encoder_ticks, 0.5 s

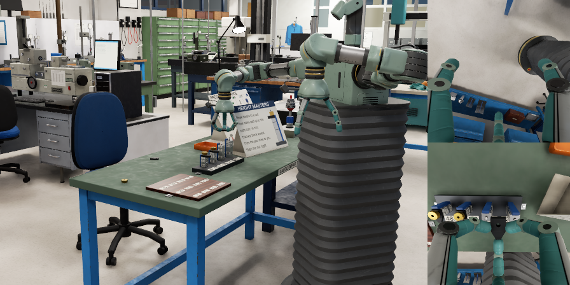R joints 75 65 -82 109 -131 105 1, 440 -364 142, 0 0 -100, -98 -18 0, 26, tips 0 -22 132, 18 10 132, -18 10 132. L joints 113 71 -101 106 -122 122 -97, 425 419 303, 0 0 -100, 0 -100 0, 142, tips 0 82 147, 71 -41 147, -71 -41 147. Torso joints 431. Base. Camera 1177 1755 582, -30 -93 -22, -95 31 1
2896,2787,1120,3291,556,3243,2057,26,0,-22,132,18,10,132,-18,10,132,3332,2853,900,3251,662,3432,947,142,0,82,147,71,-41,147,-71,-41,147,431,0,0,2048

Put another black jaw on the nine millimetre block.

2879,2725,1117,3286,529,3235,2112,12,0,-19,130,14,6,130,-17,9,131,3333,2853,900,3252,662,3432,947,142,0,82,147,71,-41,147,-71,-41,147,431,0,0,2048
